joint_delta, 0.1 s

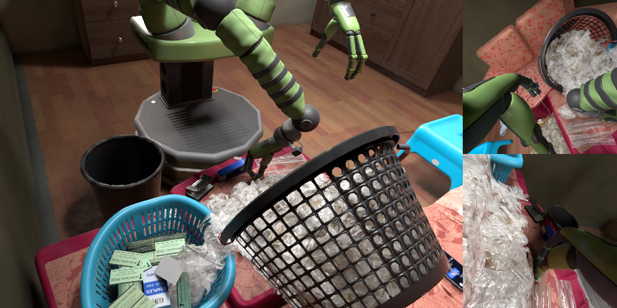R joints -3 82 15 69 123 -78 -4, 629 -99 436, 5 6 -100, -56 -82 -8, 0, tips 12 35 146, 20 47 140, 6 47 141. L joints -31 27 -12 113 -69 25 76, 617 81 795, 0 0 -100, -100 0 0, 118, tips 15 27 141, 23 -110 144, 6 -110 144. Torso joints 254. Camera 1186 -609 1150, -63 43 -64, 50 86 10

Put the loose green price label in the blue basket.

R500498501503502498499500t505537492i498484493m500494497
